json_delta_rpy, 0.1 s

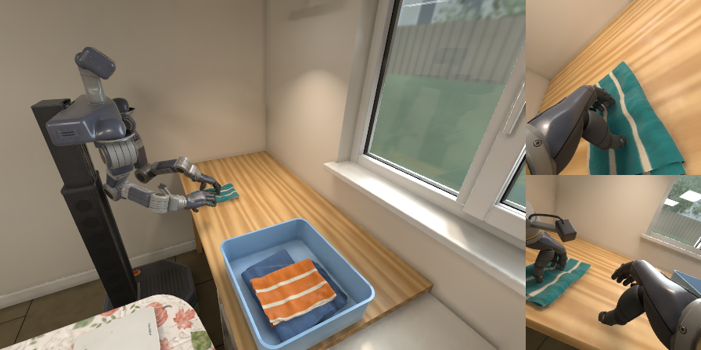R 356 -190 892, 40 38 -83, 90 0 43, 71, tips 15 4 125, 21 89 125, 4 90 125, -13 90 122, -27 88 110. L 426 8 817, 2 0 -100, -100 -6 -2, 67, tips 13 -8 124, 21 -90 126, 4 -90 125, -13 -88 122, -27 -89 109. Base. Camera 213 -1161 1542, 37 81 -46, 91 -42 0

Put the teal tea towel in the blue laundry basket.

{"right": {"grip": 0.73}, "left": {"position": {"x": -3.1, "y": -0.6, "z": 0.0}, "rotation": {"roll": 0.0, "pitch": 0.0, "yaw": 0.4}, "grip": 0.82, "thumb": {"thumb_x": 0.3, "thumb_y": 1.0, "thumb_z": 0.0}, "index": {"index_x": 0.0, "index_y": 1.1, "index_z": 0.0}, "middle": {"middle_x": -0.4, "middle_y": -1.0, "middle_z": 0.0}}}
